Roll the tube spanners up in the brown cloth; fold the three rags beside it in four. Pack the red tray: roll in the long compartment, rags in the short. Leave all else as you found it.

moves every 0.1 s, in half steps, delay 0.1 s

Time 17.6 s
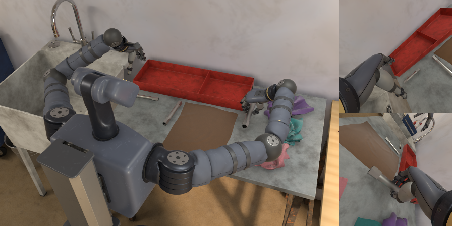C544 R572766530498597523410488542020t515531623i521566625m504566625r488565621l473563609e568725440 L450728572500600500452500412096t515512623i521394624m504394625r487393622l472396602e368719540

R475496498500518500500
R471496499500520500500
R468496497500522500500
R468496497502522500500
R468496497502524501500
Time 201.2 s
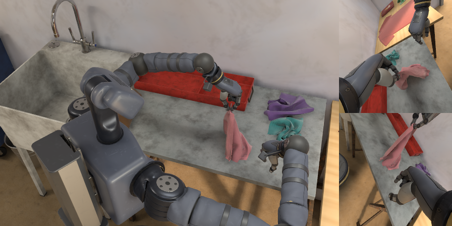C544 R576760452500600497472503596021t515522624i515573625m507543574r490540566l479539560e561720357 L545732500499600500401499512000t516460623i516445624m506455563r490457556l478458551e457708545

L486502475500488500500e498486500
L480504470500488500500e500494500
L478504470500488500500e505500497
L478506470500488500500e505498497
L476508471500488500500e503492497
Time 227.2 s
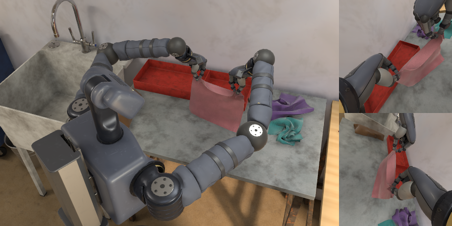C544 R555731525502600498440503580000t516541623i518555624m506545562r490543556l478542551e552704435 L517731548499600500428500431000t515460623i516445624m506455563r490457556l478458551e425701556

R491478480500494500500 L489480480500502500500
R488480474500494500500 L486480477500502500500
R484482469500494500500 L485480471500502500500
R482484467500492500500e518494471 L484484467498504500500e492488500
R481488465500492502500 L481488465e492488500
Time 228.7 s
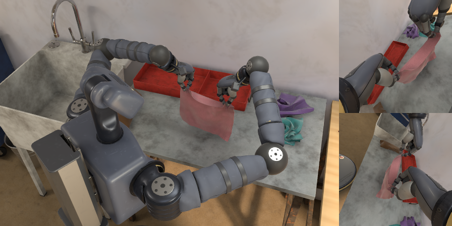C544 R540724497502600499423503563000t516541623i518555624m506545562r490543556l478542551e564706413 L502724521499600500424500436000t515460623i516445624m506455563r490457556l478458551e423695556

R479502458500494500500 L478504460500502500500e503488497
R479506458500496500500 L477508458
R478512460500496502500 L480512460
R486520477 L488518476
R497524495 L497524495499498502500
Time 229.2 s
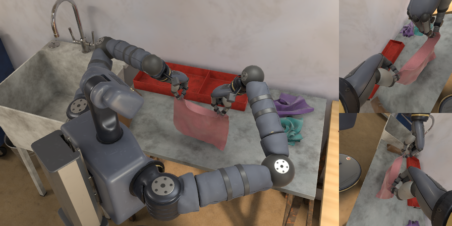C544 R535727487502600500420502560000t516541623i518555624m506545562r490543556l478542551e566708404 L497726511500600500423500436000t515460623i516445624m506455563r490457556l478458551e425694555

R507534513498502500500 L505532513499496502500
R512538524498504500500 L512538524500496500500
R516530531500506500500 L515532529500496498500
R516520533500506500500 L518522533500494500500
R519514535500506500500 L519514537
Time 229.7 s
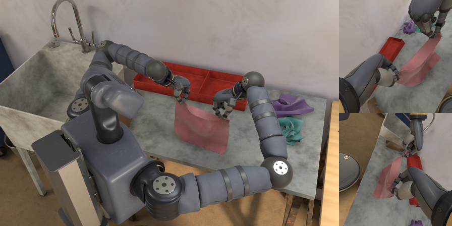C544 R537735493502600499422502563000t516541623i518555624m506545562r490543556l478542551e566712406 L500734516499600499425499433000t515460623i516445624m506455563r490457556l478458551e424698556

R521512536501506498500 L519510537500496500500
R522510538501506498500 L520508538
R520508538500506500500 L520510538
R517510535500506500500 L519512535
R515516529500506500500 L515516529
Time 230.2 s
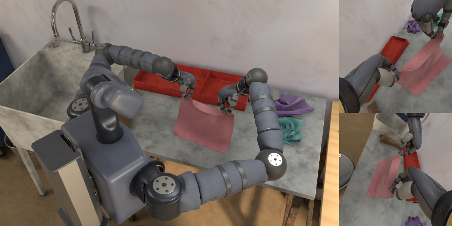C544 R544738504502600498426502568000t516541623i518555624m506545562r490543556l478542551e563712415 L506738528499600499427499432000t515460623i516445624m506455563r490457556l478458551e422702557

R514522525 L515520527
R514524525502504500500 L512524526e490508502
R512528526502504500500 L512528524500502500500
R511530522500504500500 L511530522500504498500
R511532520500504498500e494506516 L511532520500506500500
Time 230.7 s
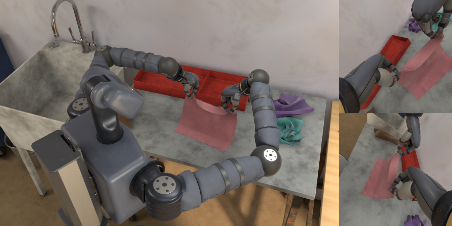C544 R547745511501600498429502570000t516541623i518555624m506545562r490543556l478542551e561715421 L510745534499600499426499433000t515460623i516445624m506455563r490457556l478458551e421706557

R511532520500504498500e493506514 L511532522502506500500
R511530520502504500500e494510516 L511530520
R511530520500504500500e492508516 L511528520500504500500
R511526520500504500500 L511526520500506500500
R509524520502504500500 L509526518500506498500
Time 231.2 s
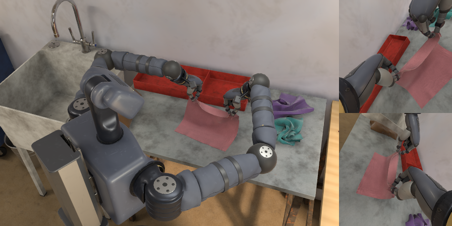C544 R551754516502600498432503573000t516541623i518555624m506545562r490543556l478542551e558717425 L513753540499600500423499437000t515460623i516445624m506455563r490457556l478458551e420710557

R509524518502504500500 L509526518500504498500
R510524516500504500500 L509522518500504500500
R510524516500504500500 L510522516500506500500
R508522517500504500500 L510522514502506500500
R508520515500504500500 L508522515502506500500
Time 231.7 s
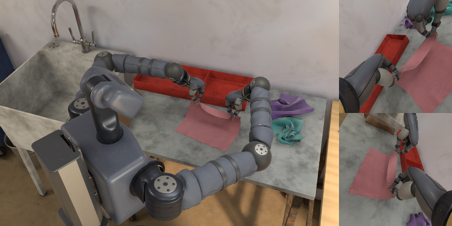C544 R553761521501600498435502576000t516541623i518555624m506545562r490543556l478542551e556720429 L516760545499600500420499441000t515460623i516445624m506455563r490457556l478458551e419713557

R508520515 L507520513500506500500
R507518513500504498500 L506518515500506500500
R505516513 L505516513
R504510507 L504510507500502498500
hold
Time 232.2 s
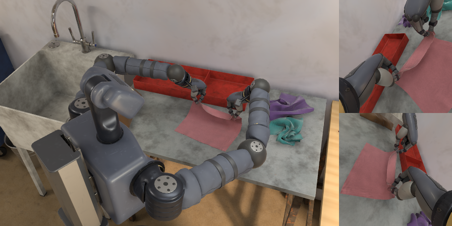C544 R555765525502600498436503577000t516541623i518555624m506545562r490543556l478542551e553722433 L517765549499600500417499444000t515460623i516445624m506455563r490457556l478458551e419715557

hold
hold
hold
hold
R494500493500498500500 L495500495500504500500
R488500486502494501500 L491500488500508500500
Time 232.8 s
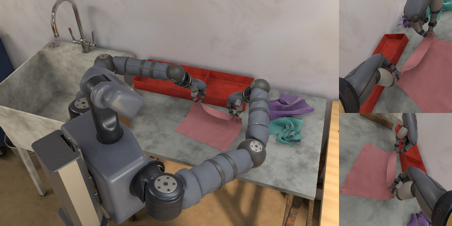C544 R555765525502600498436503577000t516541623i518555624m506545562r490543556l478542551e554722432 L517765548500600500417500445000t515460623i516445624m506455563r490457556l478458551e418715557

R486502483502492501500 L488502484500510502500
R487502481500492500500 L486502485500510502500
R485502481500492500500 L486502485498510500500
R483502481500492500500 L486502485498510500500e482496500
R481504480500490502500 L486504483500512500500e484494502
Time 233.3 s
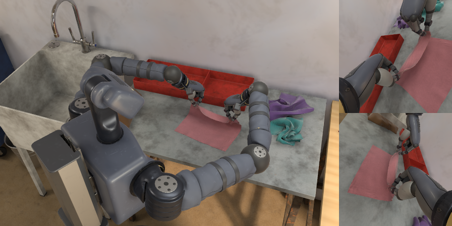C544 R551766520502600499431502572000t516541623i518555624m506545562r490543556l478542551e556723428 L514765544499600499412499453000t515460623i516445624m506455563r490457556l478458551e415715557

R482504478500490502500e510506483 L483506481500512500500
R482506476498490500500 L483506480500510500500
R480502478500490500500 L485502481500510500500
R480508476500490500500 L483508480500510500500
R480506476500490500500 L483508480500510500500
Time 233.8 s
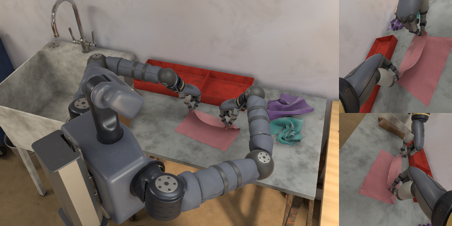C544 R545767514502600499424502565000t516541623i518555624m506545562r490543556l478542551e558726422 L509767539499600500407499462000t515460623i516445624m506455563r490457556l478458551e410715557

R480510476498490500500 L483510480500510500500
R480512476500492500500 L483510480498510500500
R480512476500492500500 L483512480498508500500
R482512478500492502500 L485512481500508500500
R483512480500492502500 L488514482500508500500
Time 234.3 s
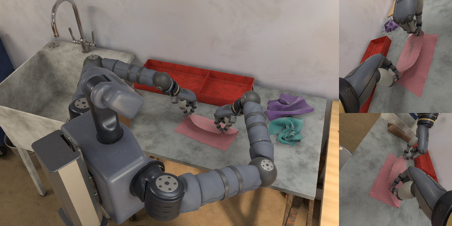C544 R540770508502600499419502559000t516541623i518555624m506545562r490543556l478542551e560728418 L505769534499600499405499470000t515460623i516444624m506455563r490457556l478458551e407716557

R485514481500492500500 L488514484500506500500
R488516482498494500500 L488516484500506500500
R488518484498496500500 L488518486
R489518488500496500500 L491518488500504500500
R491518488500496500500 L493518489500504500500
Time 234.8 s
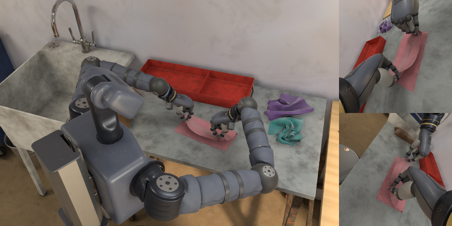C544 R536774503501600499416502554000t516541623i518555624m506545562r490543556l478542551e560731415 L501774530499600500403499476000t515460623i516444624m506455563r490457556l478458551e404718557

R493518489500496500500 L494518491500504500500
R494516491 L494516493
R495508495 L497508497500502500500
R498502499
hold
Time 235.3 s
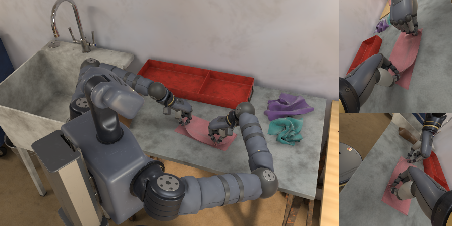C544 R534778500502600499414502552000t516541623i518555624m506545562r490543556l478542551e560734413 L500778528499600500402499479000t515460623i516444624m506455563r490457556l478458551e403719556

hold
hold
R500504500 L500506500
R500510500 L498512499
R500512500e500498500 L498514499
R502512501 L498514500
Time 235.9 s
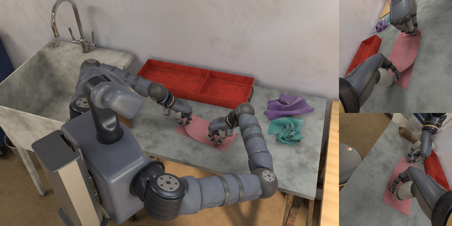C544 R534780500501600499414502551000t516541623i518555624m506545562r490543556l478542551e560734413 L500780528499600500402499479000t515460623i516444624m506455563r490457556l478458551e403720556

R502512501 L500514500
R500512500 L500512500
hold
L500502500
hold
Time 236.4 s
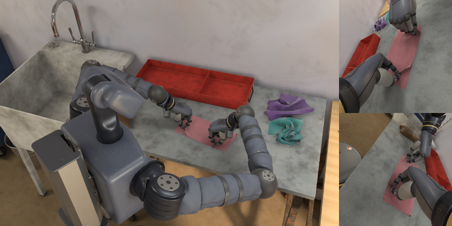C544 R535782501502600499414502552000t516541623i518555624m506545562r490543556l478542551e560734413 L500782528499600500402499479000t515460623i516444624m506455563r490457556l478458551e403721556

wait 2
Rt500511496i500489496 L498500499t503473487i505526486m500500501r500500501
R503500497t500510496i500490496 L496500499t502486494i503515494m500502503r500500503l500501501
R505500497t500506498i500493498m500500502r500499502l500499501 L494500499t500501500i500501500m500500506r500502508l500501504
R505500497t500497500i499502500m500499507r500498506l500499503 L496500499t499508501i498494501m500501506r500501506l501502505
R503500497t500492501i499507501m500500507r500497507l501497506 L496500499t499510501i498492501m500500505
R503500497t500490502i498509502m500499509r500499507l501498507 L495500497i498493501r500500502l500500502
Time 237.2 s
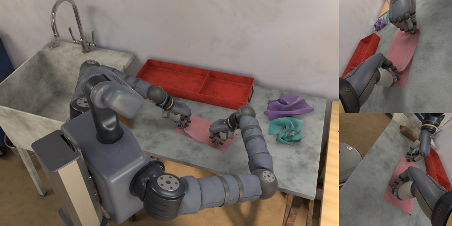C544 R535782500502600499414502552000t515540623i517555624m506544565r490542558l478541552e560735412 L499782528499600500402499479000t516462623i517444625m506456568r490459562l478460555e402721556

R503500497t500491501 L495498497t500506500i499495500m500500502r500500502l500500502
R505500497t500493501i499505501r500500502 L496498499i500496500m500500502
R505500497m500500502r500500502 L496500499t500503500m500500502r500500502l500500502
R505500497i500502499l500500501 L494500499t500504500i500496500m500500502r500501501
Rt500497500i500503499 L494500499m500500502l501500501
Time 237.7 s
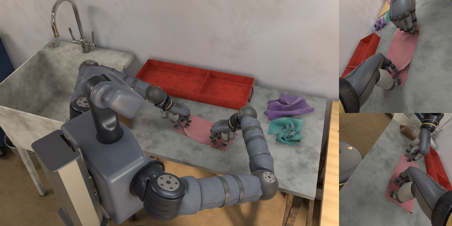C544 R537782499502600499414502551011t515528624i515565626m506543574r490540565l479539559e560735412 L497782527499600500402499479011t515471624i515435625m506456572r490459565l478460558e401721556

R503500497t500498500 L496500499t500504500i499496500
R505500497t500496500i500504500 L496500499
L496500499i500498500l500501501
R502500500t500498500
hold
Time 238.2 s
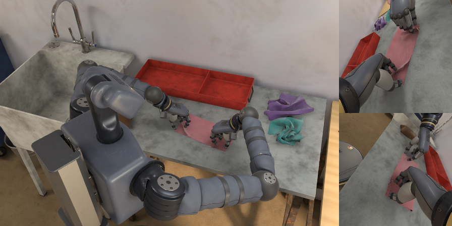C544 R538782499502600499414502552017t515524625i515569625m506543575r490540566l479539560e560735411 L496782527499600500402499479018t515476624i515430625m506456574r490460566l479460559e400721555

hold
R498500500t500502500i500498500 L502500500
R496498501t500506499i500497499m500500499r500500499l500500499 L504498499t501495500i501506499m500500499
R496498501t500504500i500498500r499500500l501500500 L504498501t500497500i500503500m500501500
R497500503t500504500i500498500r500500499 L504500501t500495499i500506499
R495500503t501508498i501492499m500500498r500500498l500501498 L506500501t501485496i501514496m500500498r500500498l501499498
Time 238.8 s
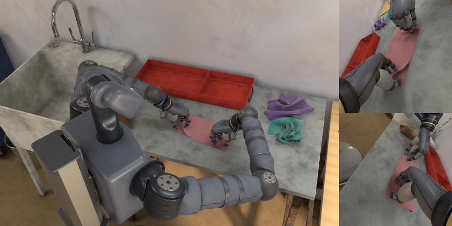C544 R537782499502600499414502552013t515528624i515568625m506543574r490540566l479539560e560735411 L497782527499600500402499479013t515473624i516434625m506457574r490460566l478461560e401721556

R495500503t500504500i500497500m500500501r500500501l500501500 L507500502t500498500i500503500m500499500r500500501l501500500
R497500503i500498501r500500501 Lt500501501i500500501m500500501r500500501
R496500501t499500501i499499501l500500501 L504498501t499503502i499497502l500500501
R494500501t500502500i500497500 L506498501t500500501i500501501
R495500503t500504500i500494500 L506500501t500497501i500503501
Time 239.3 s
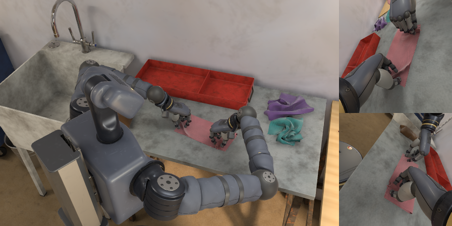C544 R536782500502600499414502552005t515533624i515562625m506543575r490540566l479540559e560735412 L498782528499600500402499479006t515468624i516439625m507457574r490460566l479461559e402721556

R497500503t500504500 L504500501t500496500i500504500
R497498503t500501500i500498500 L504500501t500496500i500504500
R496498501t501509498i502491497m500500498r500500498l501500499 Lt500497499i500504499
Rt501516495i503484494m500500497r500500497l501500497 Lt501491497i502510496m500500498r500500498l500500498
Rt501516494i502485494m500500497 Lt500499500i500502500m499500500r500500499l501500500
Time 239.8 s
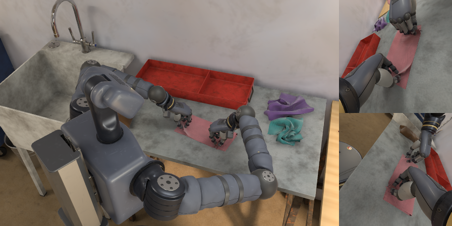C544 R535782500502600499414502552000t516540623i517554624m506543573r490540565l479540558e560735413 L499782528499600500402499479000t515463623i516446624m507457574r490460566l479461559e403721556

Rt501512495i502488495m500500497r500500497l500500497 Lt500495499i501505499m500500499r500500499l500500499
Rt501510496i502490496m500500497r500500497 Lt501489497i502512496m500500497r500500497l500500498
Rt500509497i501491497m500500497l500500498 Lt502485494i503516493l501500497
Rt500508497i501492497m500500497r500500497l501501498 Lt501488496i502512495m500500497r500500497
Rm500500497l501501498 Lt500491497i501509496m500500497r500500497l501499498
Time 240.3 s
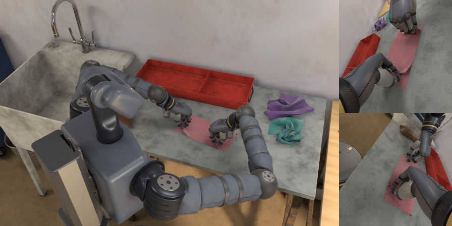C544 R535782500502600499414502552000t516539623i516554624m507544569r490540561l479540555e560735413 L499782528499600500402499479000t516462624i517447625m506457571r490460563l479461556e403721556

Rt500507498i501494498m500500497r500501497l500501498 Lt500494498i501507498m500500497l500500498
R500502500t500506498i501495498m500500497l500500498 L500502500t500495499i501505499m500500497r500500497l500500498
R500504500m500500497r500501498l500500498 Lt500496499m500500497r500499497l500500498
R500504500t500505498l500501499 L500504498t500496499i501504499r500499498l500499499
R500504500i501495499m500501498r499501499 Lt500497499i500503499m500499499r500498500
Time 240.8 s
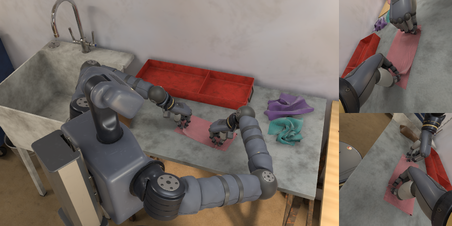C544 R535783500502600499414502552000t516539623i517555624m507544564r490541557l479541552e560735413 L499782528499600500402499479000t516463624i517447625m506457566r490460559l479460553e403722556

R500504500 L500504500i500502499m500500501r500499502l500500501
Rt500507498i501494498r500501499 Lt500498500m500500503r500500503l501500502
Rt500507498r500502499l500500499 Li500501500m500500504l501501503
Rt500506498i500495498r500501499 Lt500499500m500500502r500500502l500500502
R501504498t500504499i500497499m500500502r500500502l501499501 L498498500i500499500m500500502r500500502l500500502
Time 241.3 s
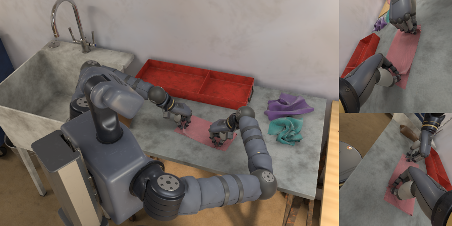C544 R535783500502600499414502552000t516539623i516554625m507545563r490543556l478542551e560735413 L499783528499600500402499479000t515463625i516447625m506456569r490459562l479460556e403722556

R503502497t500499500i500502500m500500504r500499504l501498506 L496496501t500501500i500496500m500500504r500501503l500500502
Rt499496501i499504501m500497508r500497507l501498505 L496496499t499502500i499495500m500500505r500501503
R506502499t499493501i499506501m500499509r500498507 Lt499503500i499495500r500501503l500500502
R505502497t500493501i499506501l500500502 L498498499t500503500i499496500
R505504497t500491501i499508501l500500502 Lt500503500i499496500l500500501
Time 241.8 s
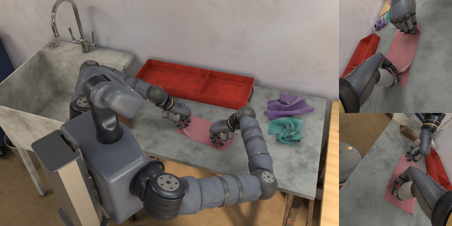C544 R536783500502600499414502552000t515536624i516558625m507543572r490540564l479539556e560735412 L498782527499600500402499479001t515465624i516442625m506456574r490460565l478460558e402721556

Rt500493501i499507501m499500502r500500502 L498500499t500503500
R504502499t500492501i499508501l500500502 L496500499t500503500i499496500
R505502497t500493501i499508501 L496500499l501501501
R505504497t500492500i499508500 L496500499t500503500i499496500
Rt500494500i499507500 Li500498500
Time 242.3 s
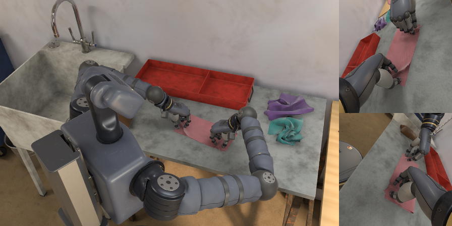C544 R537783499502600499414502551012t515528624i515565625m506543575r490540566l478540559e560735412 L497782527499600500402499479008t515470624i515437625m506456575r490460566l479461560e401721556

R503504497t500494500i499508500 L498500500t500503500i500497500
R505504497 L496500501
Rt500497500 L496500499t501503500i500496500
R503504497t500501500i500500501 L496500499
R505504497t501505500i501496500m500500499r500500499 Lt500503500i500497500
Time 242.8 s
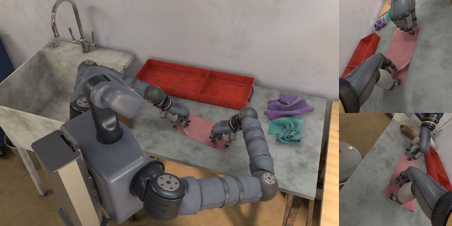C544 R537783499502600499414502551018t515524624i515570625m506543575r490540566l478540559e560735411 L496782527499600500402499479014t515473624i515433625m506456575r490460566l479461560e400721555

Rt501509499i501492499m500500497r500500497l501500498 L498500499
R505504497t501508499i501491498 L498500499t500502500
Rt500505499i500495499m500500497r500500497l501500497 L498502499
Rt500501500i500499500m500500497r500500497
Rt500499500m500500497l500500498
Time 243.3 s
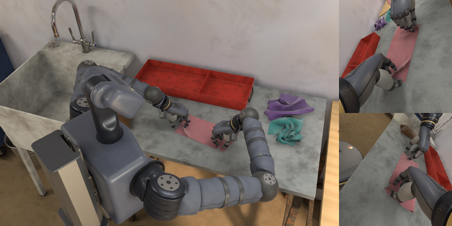C544 R538783498501600499414502552006t515532623i516563624m506543571r490540563l479540556e560735411 L496782527499600500402499479017t515476624i515431625m506456575r490460566l479461560e399721555

Rt500498501i500501501r500501499
Rl500500501
Rm500500501r500501501
Ri499501500m500500502r500500502l500500502 Lt500498500i500501500
Rm500500503 L504500499t500496499i500503499m500500499
Rr500500502l500500501 L506500499t500499500i499500500m499500500
L508500498t500497500i500501500
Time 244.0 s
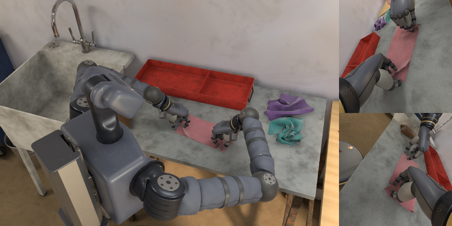C544 R538783498502600499414502552007t515531624i515563625m506543571r490540563l479540557e560735411 L496782527499600500402499479014t515474624i515432625m506456574r490460566l479461560e400721555

Rm500501501l500500501 L508500498t501489498i501510498m500500498r500499498l500499498
L508500500t500496500i500504500m501500500r500499500l500499500
Rm500500501 L508500500t500497501i500502501
Rm500500501 L510500498t499500501i499500501m500500501r500500501l500500501
Rr500500501 L509500496t500501500i499500500
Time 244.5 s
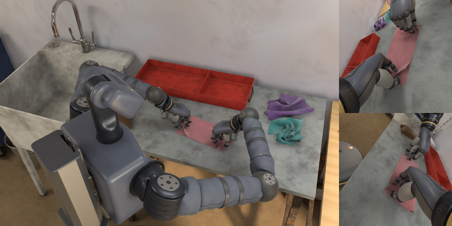C544 R538783498502600499414502552007t515531624i515563625m506543572r490541564l478540558e560735411 L498782526499600500402499479007t515468624i515436625m507456574r490459566l479460559e403722556

L508500498t501490497i502511497m500500499r500500499l500500499
L508500498t500496500i501504500m500500501r499500500l500501500
L508500498i500502501m500500501
L508500498t499500501i499500501
L506500499t500495498i500506498m500500499
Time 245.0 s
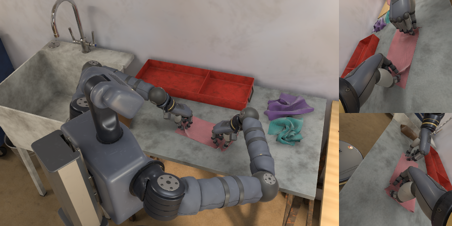C544 R538783498502600499414502552007t515531624i515563625m506543573r490541565l478540558e560735411 L500782526499600500402499479000t515464624i516441625m507456575r490460566l479461560e405722556

Lt501482493i503518493m500500497r500500497l501499498
Lt500501500i500499500m499500500r501500500l501500500
Lt501492498i501507498m500500499r501500499l500500499
Lt502484494i503515494m500500497r500500497l500500498
Lt502482493i503518493r500500497
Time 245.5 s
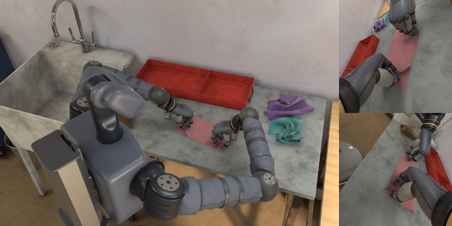C544 R538783498502600499414502552007t515531624i515563625m506543573r490541565l478540558e560735411 L501782525499600500402499479000t515461623i516445624m506456574r490460565l479461559e405723556

Lt502483493i503516493m500500497r500500497l501499497
Lt501485494i502514494m500500497r500500497
Lt501487495i502512495m500500497l501499498
Lm500500497r500500497l500500498
Lt501489496i502510496m500500497l500500498
